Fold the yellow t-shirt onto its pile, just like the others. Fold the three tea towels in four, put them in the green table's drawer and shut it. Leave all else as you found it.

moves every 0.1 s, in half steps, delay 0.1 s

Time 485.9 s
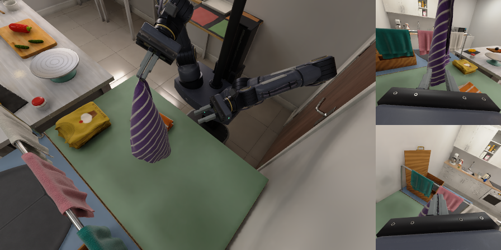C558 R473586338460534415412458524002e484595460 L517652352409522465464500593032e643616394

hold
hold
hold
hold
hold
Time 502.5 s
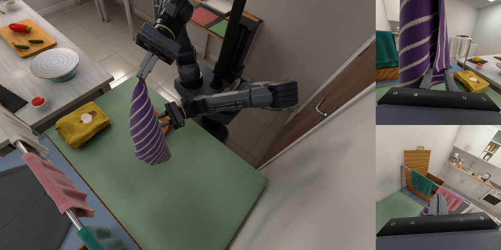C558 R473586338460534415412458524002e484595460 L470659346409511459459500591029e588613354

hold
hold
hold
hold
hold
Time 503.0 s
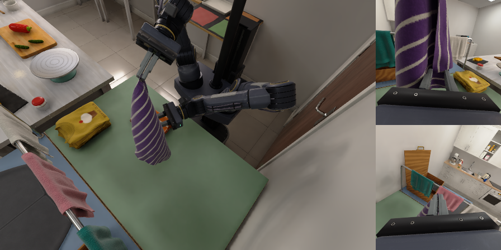C558 R473586338460534415412458524002e484595460 L469660346409511459459500591029e587613354

L499498503
Le501508493
hold
hold
R502498504
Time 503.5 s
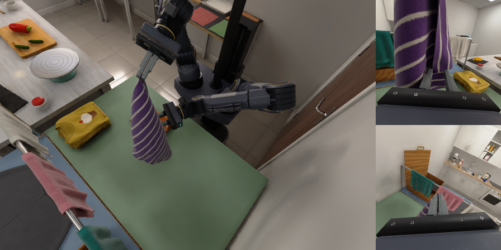C558 R472586338460534415412458524002e484595460 L469660346409511459459500591029e587614353

hold
hold
hold
hold
hold
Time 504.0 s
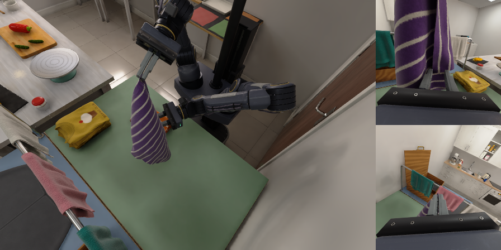C558 R473586338460534415412458524002e484595460 L469660346409511459459500591029e587614353

hold
hold
hold
hold
hold
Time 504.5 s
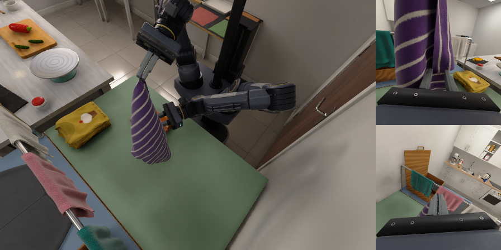C558 R473586338460534415412458524002e484595460 L469660346409511459459500591029e587614353

hold
hold
hold
hold
hold
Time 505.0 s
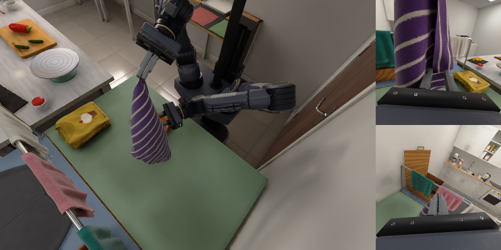C558 R473586338460534415412458524002e484595460 L469660346409511459459500591029e587614353

L500498504
L499496510
L498496513
L497498511
L497500511
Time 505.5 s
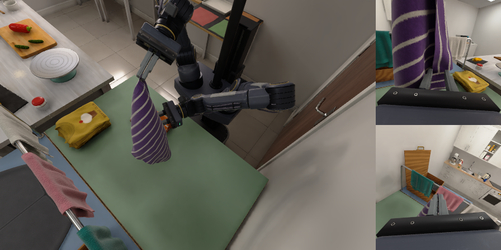C558 R473586338460534415412458524002e484595460 L468659347409511459459500591029e586614353

L497500511
L497498511
hold
hold
hold
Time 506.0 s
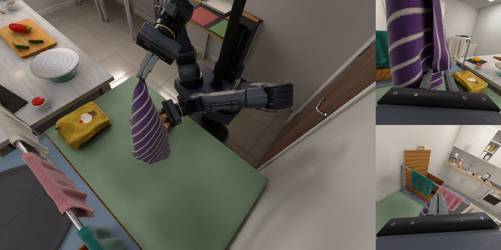C558 R473586338460534415412458524002e484595460 L467659349409511459459500591029e585614353

hold
hold
hold
hold
hold
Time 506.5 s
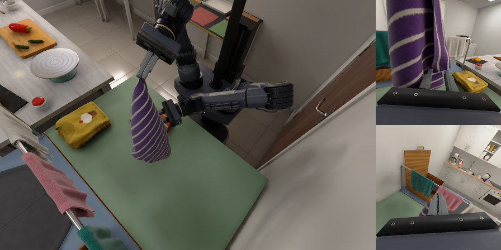C558 R473586338460534415412458524002e484595460 L467659349409511459459500591029e585614353

hold
hold
hold
hold
hold
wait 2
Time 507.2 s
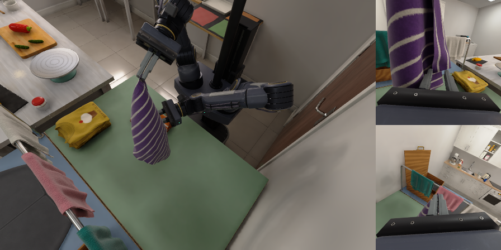C558 R473586338460534415412458524002e484595460 L467659349409511459459500591029e585614353

hold
hold
hold
hold
hold
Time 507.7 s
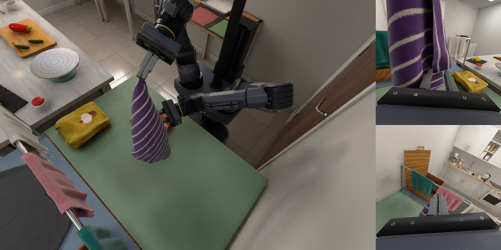C558 R473586338460534415412458524002e484595460 L467659349409511459459500591029e585614353

hold
hold
hold
hold
L506498506
L510498510
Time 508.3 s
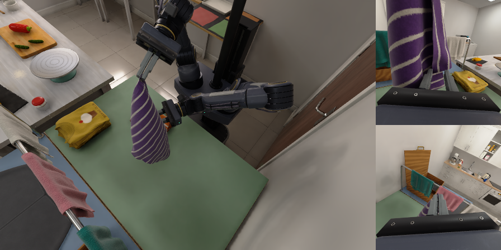C558 R473586338460534415412458524002e484595460 L467659349409511459459500591029e585613353

L513496511
L513496511
L512496509
L512496509
L512496509
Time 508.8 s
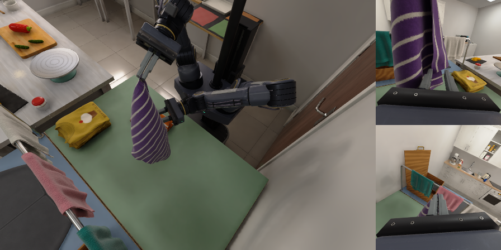C558 R473586338460534415412458524002e484595460 L471659351409511459459500591029e587612355

L511496508
hold
hold
hold
hold
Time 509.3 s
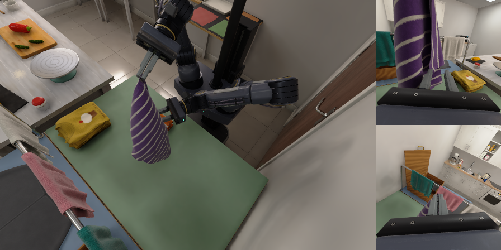C558 R473586338460534415412458524002e484595460 L472658352409511459459500591029e589611356

hold
hold
hold
hold
hold
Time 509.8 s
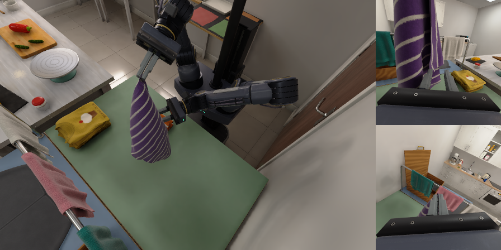C558 R473586338460534415412458524002e484595460 L472658352409511459459500591029e589611356

hold
hold
hold
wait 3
L503502501
L500504496
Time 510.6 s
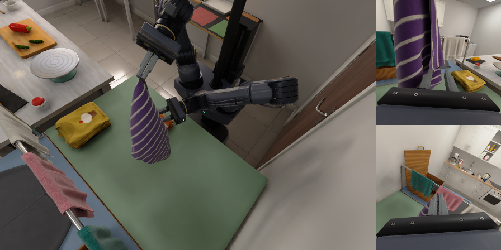C558 R473586338460534415412458524002e484595460 L472659352409511459459500591029e589611356

L478504485
L459500475
L464498481
hold
hold
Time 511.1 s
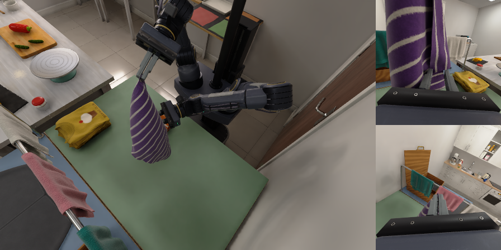C558 R472586338460534415412458524002e484595460 L466659347409511459459500591029e584614353

L502498504
hold
hold
hold
hold
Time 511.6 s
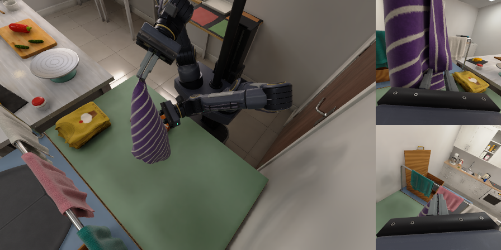C558 R473586338460534415412458524002e484595460 L466659347409511459459500591029e584614353

hold
hold
hold
hold
hold
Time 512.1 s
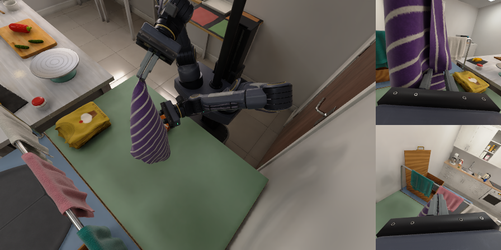C558 R473586338460534415412458524002e484595460 L466659347409511459459500591029e584614353

hold
hold
hold
hold
hold
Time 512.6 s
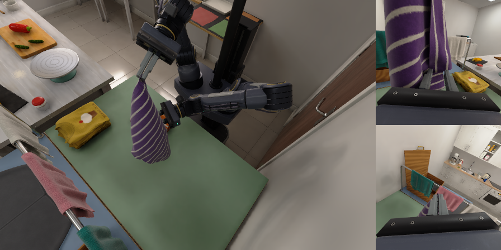C558 R473586338460534415412458524002e484595460 L466659347409511459459500591029e584614353

hold
L514496508
L528496514
L537496518
L536496517e530490513
L534496516e528490514
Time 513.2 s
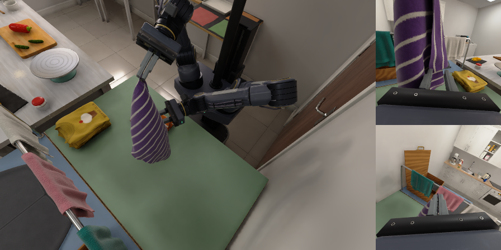C558 R473586338460534415412458524002e484595460 L473659350409511459459500591029e589611356

L535496518e528486519
R501498502501500502500 L535496518
R500498504501498506500 L532496517
R502498504502496508500 L522496511
R499498503504496507500
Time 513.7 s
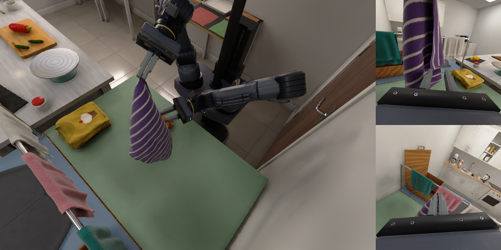C558 R473586338460534415414455523002e484595460 L480658354409511459459500591029e596607362

R499498503505498509500
R501500502505498509500
R504498503502496508500
R502498504502496508500
R500498504505496509500
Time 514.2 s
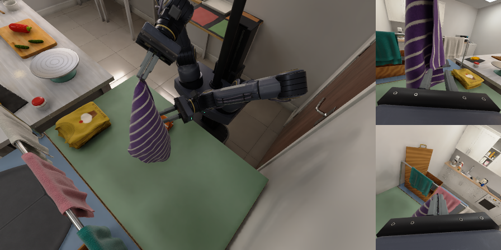C558 R473586338460534415417448518002e484595460 L480658354409511459459500591029e596607362

R500498504505498509500
R501498502504498507500
R501498502502496508500
hold
hold
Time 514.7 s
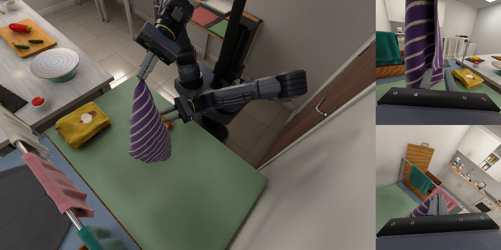C558 R472586338460534415420442515002e484595460 L480658354409511459459500591029e596607362

hold
hold
hold
R502498504501500502500
R504498503
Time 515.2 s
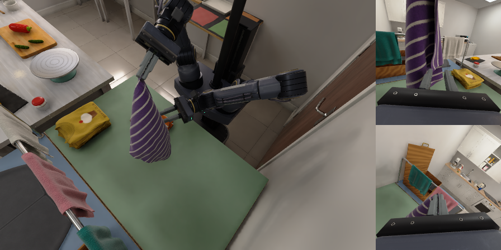C558 R473586338460534415420442514002e484595460 L480658354409511459459500591029e596607362

hold
hold
hold
hold
hold
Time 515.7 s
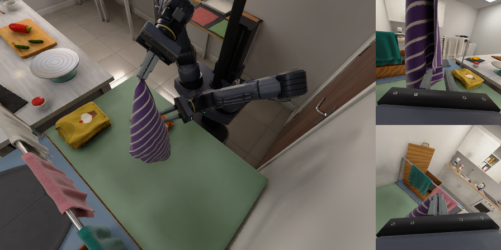C558 R473586338460534415420442514002e484595460 L480658354409511459459500591029e596607362

hold
hold
hold
hold
hold
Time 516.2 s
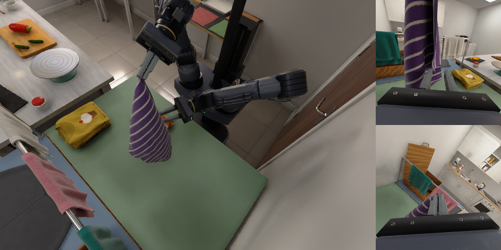C558 R473586338460534415420442514002e484595460 L480658354409511459459500591029e596607362

hold
hold
hold
hold
hold
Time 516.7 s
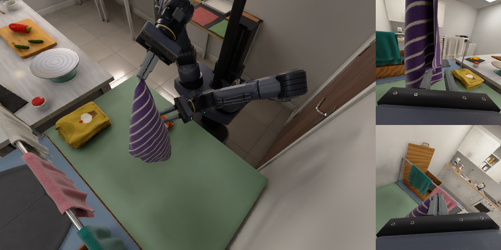C558 R473586338460534415420442514002e484595460 L480658354409511459459500591029e596607362

hold
hold
hold
hold
hold
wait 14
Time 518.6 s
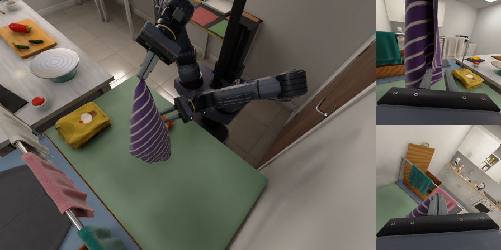C558 R473586338460534415420442514002e484595460 L480658354409511459459500591029e596607362

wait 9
L502498499
L503498496
L503498496
L503500496
L498500496
L491498496
